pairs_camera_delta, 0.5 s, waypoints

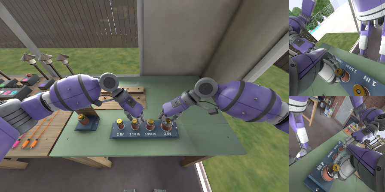R 120 119 474, 0 66 75, -99 10 -9, 24, tips 14 27 124, 24 66 125, 6 66 124, -10 43 56. L -49 120 473, -1 67 74, -91 -32 28, 23, tips 14 -28 124, 24 -67 125, 6 -66 125, -10 -43 56. Base. Head 0 48. Camera 529, 0 -67 -74

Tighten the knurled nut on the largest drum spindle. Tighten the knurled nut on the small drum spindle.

R: position x=-1 y=+0 z=-1 rotation rx=-0.1 ry=-42.8 rz=-47.8 grip=-5 thumb thumb_x=+1 thumb_y=+4 thumb_z=+0 index index_x=+0 index_y=+0 index_z=+0 middle middle_x=+0 middle_y=+0 middle_z=+0 ring ring_x=+0 ring_y=-2 ring_z=+11 | L: position x=+0 y=+1 z=+0 rotation rx=+0.6 ry=-42.2 rz=-46.8 grip=-4 thumb thumb_x=+1 thumb_y=-2 thumb_z=-1 index index_x=+0 index_y=+1 index_z=+0 middle middle_x=+0 middle_y=+1 middle_z=+0 ring ring_x=+0 ring_y=+3 ring_z=+10 | base forward=+0 left=+0 turn_left=+0.0
